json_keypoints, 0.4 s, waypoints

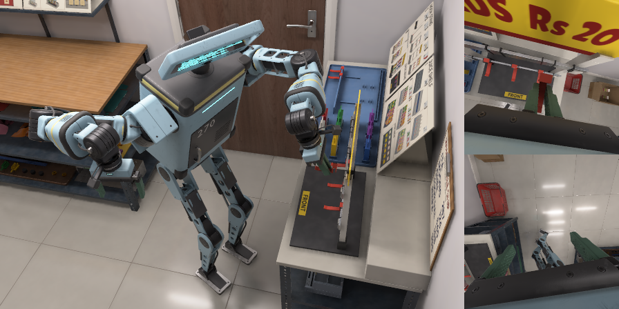R 220 -508 434, 0 -1 -100, -82 -57 1, 110. L 591 0 323, 38 18 -91, 43 -90 0, 13. Base. Camera 1125 -913 1448, -52 49 -70, 75 65 -10
{"right": {"points": [220.7, -507.1, 554.3, 273.5, -470.9, 433.8, 166.9, -545.4, 434.8]}, "left": {"points": [546.1, -21.5, 432.1, 598.3, -15.3, 323.0, 584.3, 14.4, 322.9]}, "base": [0.0, 0.0, 0.000]}

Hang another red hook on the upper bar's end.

{"right": {"points": [220.2, -507.1, 554.6, 273.1, -470.8, 434.2, 166.5, -545.2, 435.1]}, "left": {"points": [552.7, -18.7, 430.8, 602.9, -6.9, 322.0, 594.4, 11.2, 321.9]}, "base": [0.1, 0.1, 0.000]}
